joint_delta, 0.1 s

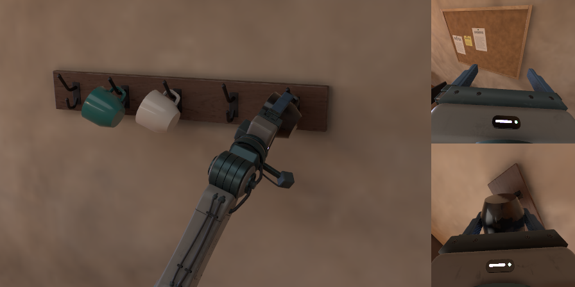R joints 82 41 63 44 -40 -81, 751 -666 1651, 93 -16 34, 38 41 -83, 82. L joints 68 107 129 -106 83 45, 326 515 1611, 91 41 -7, 41 -91 -6, 110. Torso joints 815. Camera -342 -954 1917, 89 35 -28, 36 -93 -1

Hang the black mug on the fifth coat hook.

R486504501510511497490 L503497500499504498500
